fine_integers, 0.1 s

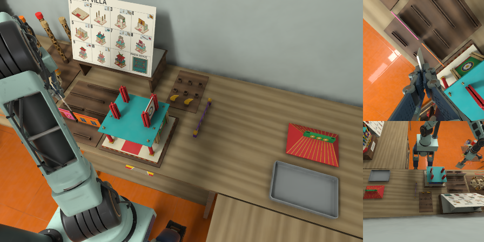R 372 384 1042, 0 0 -100, 87 -49 0, 2. Base. Camera -15 -245 1745, 50 19 -85, 31 -95 -3
37201,38373,104192,-27089,-15871,-60,163,0,0,0

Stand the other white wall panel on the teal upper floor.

39190,33708,107125,-29162,-11697,78,0,-8,-1,0
